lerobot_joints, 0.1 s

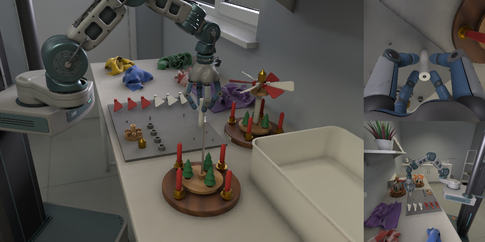R joints 28 -64 39 86 0 55 105, 566 192 99, 0 0 -100, 37 -93 0, 36, tips 0 -27 157, 27 0 158, 0 27 157, -27 0 158. Torso joints 584. Base. Camera 683 -854 563, -16 88 -45, 98 19 3
{"j1.pos": 27.6, "j2.pos": -64.5, "j3.pos": 39.2, "j4.pos": 85.9, "j5.pos": 0.1, "j6.pos": 54.8, "j7.pos": 105.2, "grip.pos": 22, "thumb_x.pos": 0.0, "thumb_y.pos": -27.2, "thumb_z.pos": 157.4, "index_x.pos": 27.3, "index_y.pos": 0.0, "index_z.pos": 157.7, "middle_x.pos": 0.0, "middle_y.pos": 27.5, "middle_z.pos": 157.5, "ring_x.pos": -27.3, "ring_y.pos": 0.0, "ring_z.pos": 157.6, "t1.pos": 583.8, "forward.pos": 0.0, "left.pos": 0.0, "turn_left.pos": 0.0}

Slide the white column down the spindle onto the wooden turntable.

{"j1.pos": 27.7, "j2.pos": -64.6, "j3.pos": 39.1, "j4.pos": 86.1, "j5.pos": 0.1, "j6.pos": 54.7, "j7.pos": 105.2, "grip.pos": 22, "thumb_x.pos": 0.0, "thumb_y.pos": -27.2, "thumb_z.pos": 157.8, "index_x.pos": 27.4, "index_y.pos": 0.0, "index_z.pos": 157.6, "middle_x.pos": 0.0, "middle_y.pos": 28.0, "middle_z.pos": 158.2, "ring_x.pos": -27.1, "ring_y.pos": 0.0, "ring_z.pos": 157.7, "t1.pos": 583.9, "forward.pos": 0.0, "left.pos": 0.0, "turn_left.pos": 0.0}
